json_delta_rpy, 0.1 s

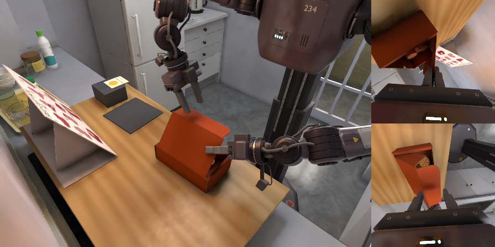R 507 -94 299, -11 37 -92, -99 -5 10, 50. L 552 22 216, 33 -87 -37, 78 4 62, 5. Camera 938 313 711, -54 -55 -64, -71 70 -1

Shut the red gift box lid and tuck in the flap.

{"right": {"position": {"x": -0.9, "y": 16.2, "z": -10.2}}, "left": {"position": {"x": -3.4, "y": 0.5, "z": -2.2}, "rotation": {"roll": 0.1, "pitch": -2.2, "yaw": 0.3}, "grip": 0.00}}
